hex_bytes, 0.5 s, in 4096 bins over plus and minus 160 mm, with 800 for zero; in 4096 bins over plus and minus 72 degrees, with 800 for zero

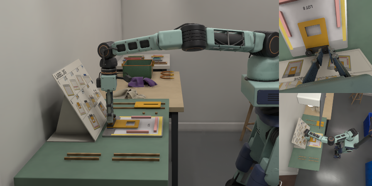R -133 458 1532, -1 100 0, 0 0 -100, 23. Base. Camera 514, 0 23 97, 100 2 0

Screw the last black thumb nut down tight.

80E8078017FB8011A3C01800800800
